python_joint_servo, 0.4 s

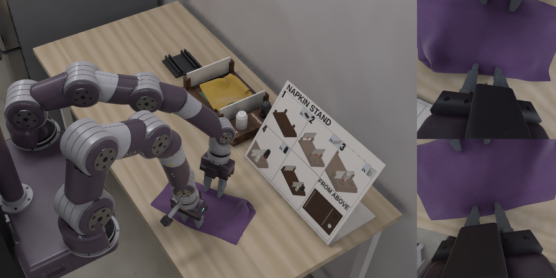R joints -14 16 88 62 41 5 -55, 381 -98 21, 17 10 -98, 48 -88 -1, 37. L joints -23 71 24 42 12 51 -136, 497 -33 20, -18 -9 -98, -48 88 0, 37. Torso joints 789. Base. Camera -103 -980 1404, 36 59 -72, 85 -52 0
right.servo_j([-0.242, 0.276, 1.529, 1.086, 0.709, 0.082, -0.956])
right.gripper.move(0.037)
left.servo_j([-0.399, 1.244, 0.412, 0.737, 0.203, 0.887, -2.382])
left.gripper.move(0.037)
torso.move(0.789)
base.move(0.000, 0.000, 0.000)

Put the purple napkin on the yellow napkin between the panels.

right.servo_j([-0.243, 0.293, 1.539, 1.059, 0.712, 0.082, -0.959])
left.servo_j([-0.402, 1.267, 0.406, 0.723, 0.205, 0.883, -2.380])
